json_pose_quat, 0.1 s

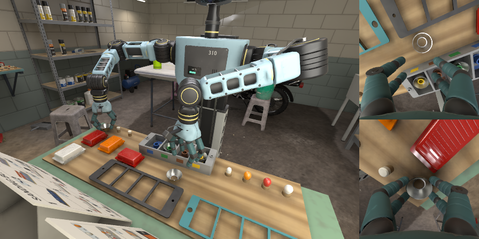R 375 -397 33, 0 0 -100, 69 -73 0, 38, tips 19 -27 131, 19 27 131, -19 28 131, -19 -28 131. L 463 75 97, 0 0 -100, -38 -93 0, 53, tips 19 35 131, 19 -34 131, -19 -34 131, -19 35 131. Base. Camera 878 236 464, -81 -37 -47, -43 90 4
{"right": {"position": [0.375, -0.397, 0.033], "rotation": [0.000, 0.929, 0.369, 0.000], "gripper": 0.038, "thumb": [0.019, -0.027, 0.131], "index": [0.019, 0.027, 0.131], "middle": [-0.019, 0.028, 0.131], "ring": [-0.019, -0.028, 0.131]}, "left": {"position": [0.463, 0.075, 0.097], "rotation": [0.002, -0.981, 0.194, 0.002], "gripper": 0.053, "thumb": [0.019, 0.035, 0.131], "index": [0.019, -0.034, 0.131], "middle": [-0.019, -0.034, 0.131], "ring": [-0.019, 0.035, 0.131]}, "base": [0.000, 0.000, 0.000]}

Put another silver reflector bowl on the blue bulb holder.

{"right": {"gripper": 0.036, "thumb": [0.019, -0.026, 0.131], "index": [0.019, 0.026, 0.131], "middle": [-0.019, 0.026, 0.131], "ring": [-0.019, -0.026, 0.131]}, "left": {"position": [0.482, 0.070, 0.096], "rotation": [-0.001, -0.998, 0.055, -0.002], "index": [0.019, -0.035, 0.131], "middle": [-0.019, -0.035, 0.131]}}
